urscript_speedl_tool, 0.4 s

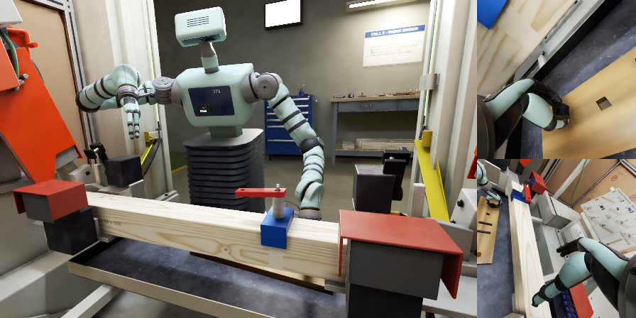R -323 72 761, 0 100 1, 32 1 -95, 81, tips 13 -10 103, 18 89 104, 3 90 105. L 170 445 614, 0 100 0, 24 0 97, 26, tips 13 -21 104, 18 -58 105, 3 -60 105. Base. Camera 870, -1 21 98, 100 4 0

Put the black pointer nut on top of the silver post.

speedl(in_tool([0.000, 0.000, 0.000, 0.00, 0.00, 0.00]), a=5) # right
rq_move(0) # right
set_thumb([0.000, 0.000, 0.000]) # right
set_index([0.000, 0.000, 0.000]) # right
set_middle([0.000, 0.000, 0.000]) # right
speedl(in_tool([0.024, -0.011, -0.197, 0.00, 0.01, -0.63]), a=5) # left
rq_move(219) # left
set_thumb([0.000, 0.000, 0.000]) # left
set_index([0.000, 0.000, 0.000]) # left
set_middle([0.000, 0.000, 0.000]) # left
set_base([0.000, 0.000, 0.000])
